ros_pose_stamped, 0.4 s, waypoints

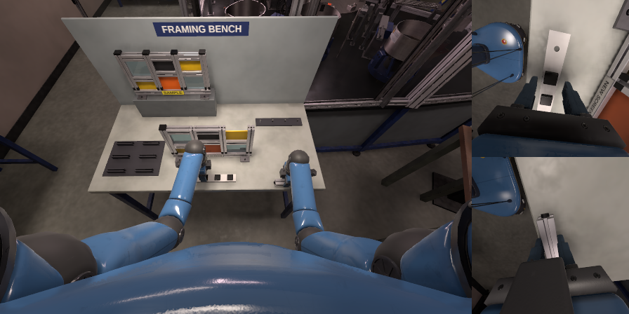R 468 -250 27, 0 0 -100, 100 0 0, 29. L 499 151 52, -1 -1 -100, 100 0 -1, 50. Base. Camera 97 -1 909, 50 0 -86, -1 -100 0
right_pose: {position: {x: 0.4681, y: -0.2501, z: 0.0271}, orientation: {x: 0.705, y: 0.709, z: 0.001, w: 0.001}}
right_gripper: {position: 0.0291}
left_pose: {position: {x: 0.4991, y: 0.1515, z: 0.0524}, orientation: {x: -0.706, y: -0.709, z: 0.007, w: 0.003}}
left_gripper: {position: 0.0504}
base: {forward: 0.0000, left: 0.0000, turn_left: 0.000}

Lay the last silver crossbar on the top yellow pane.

right_pose: {position: {x: 0.4701, y: -0.2500, z: 0.0551}, orientation: {x: 0.714, y: 0.699, z: 0.013, w: 0.026}}
right_gripper: {position: 0.0184}
base: {forward: -0.0002, left: 0.0000, turn_left: 0.000}
